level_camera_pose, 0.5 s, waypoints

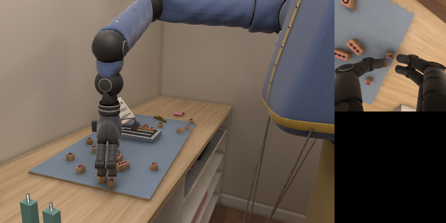R -152 388 684, 0 100 0, 4 0 -100, 26, tips 0 -25 159, 15 23 160, -15 23 160. Base. Camera 455, 1 28 96, 100 -5 0
R462597421500600500504500400026t500500500i500500500m500500500 B500500500

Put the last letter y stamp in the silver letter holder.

R462605421500600500504500400024t500501500i500499500m500499500
